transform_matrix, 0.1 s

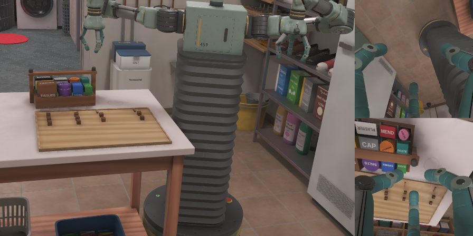R 144 -536 1125, 0 0 -100, 1 100 0, 39, tips 0 -27 146, 24 14 147, -24 14 147. L 368 286 1214, 0 0 -100, 34 -94 0, 92, tips 0 53 146, 47 -27 147, -46 -27 147. Base. Camera 2229 -213 1648, -93 3 -37, 0 100 8
right matrix: -1.000 0.012 -0.003 0.144 0.012 1.000 0.001 -0.536 0.003 0.001 -1.000 1.125; gripper: 0.039; thumb: 0.000 -0.027 0.146; index: 0.024 0.014 0.147; middle: -0.024 0.014 0.147
left matrix: 0.940 0.340 -0.001 0.368 0.340 -0.940 0.000 0.286 -0.001 0.000 -1.000 1.214; gripper: 0.092; thumb: 0.000 0.053 0.146; index: 0.047 -0.027 0.147; middle: -0.046 -0.027 0.147
base: 0.000 0.000 0.000

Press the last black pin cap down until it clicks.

done
